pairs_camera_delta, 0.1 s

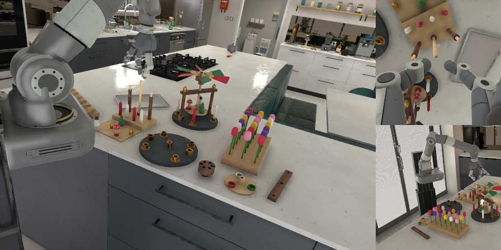R -208 -243 1201, -18 86 47, -55 -49 67, 22, tips 0 -25 175, 30 121 160, 0 20 177, -30 121 160. Base. Camera 569, 14 -89 -43

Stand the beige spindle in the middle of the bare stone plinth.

position x=+1 y=+2 z=+0 rotation rx=+0.5 ry=+0.0 rz=+0.0 grip=+2 thumb thumb_x=+0 thumb_y=+0 thumb_z=+0 index index_x=+0 index_y=+4 index_z=-4 middle middle_x=+0 middle_y=+2 middle_z=+0 ring ring_x=+0 ring_y=+4 ring_z=-4 | base forward=+0 left=+0 turn_left=+0.0
